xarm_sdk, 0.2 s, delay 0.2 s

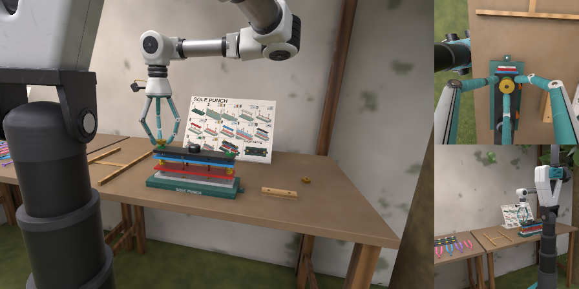R 362 -93 149, 0 -1 -100, 77 -64 1, 37, tips 0 -25 199, 21 12 199, -22 12 199. Base. Camera -338 -275 351, 96 -1 -29, 0 -100 4
arm.set_servo_cartesian([361.7, -93.2, 148.6, 179.6, 0.1, 49.9])
arm.set_gripper_position(179)
arm.move_thumb(0.0, -24.9, 199.4)
arm.move_index(21.5, 12.5, 199.4)
arm.move_middle(-21.5, 12.3, 199.2)
base.move(0.0, 0.0, 0.0)

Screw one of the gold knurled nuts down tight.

arm.set_servo_cartesian([361.6, -93.8, 148.4, 179.9, 0.2, 107.6])
arm.set_gripper_position(152)
arm.move_thumb(0.0, -20.9, 199.4)
arm.move_index(18.5, 11.0, 199.4)
arm.move_middle(-18.5, 10.8, 199.2)
base.move(0.0, -0.1, 0.0)
